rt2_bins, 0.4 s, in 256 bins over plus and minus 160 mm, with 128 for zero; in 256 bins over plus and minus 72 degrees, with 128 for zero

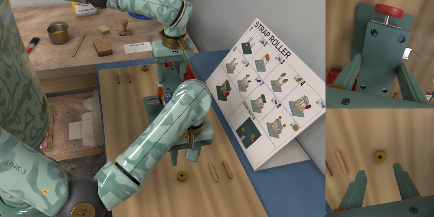R 497 -229 102, 1 0 -100, -100 1 -1, 44. L 523 26 168, 0 0 -100, -100 1 0, 58. Base. Camera 330 -609 686, 19 69 -70, 97 -23 3

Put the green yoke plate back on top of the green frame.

0 128 128 100 128 128 128 152 128 128 119 128 128 128 150 128 128 128
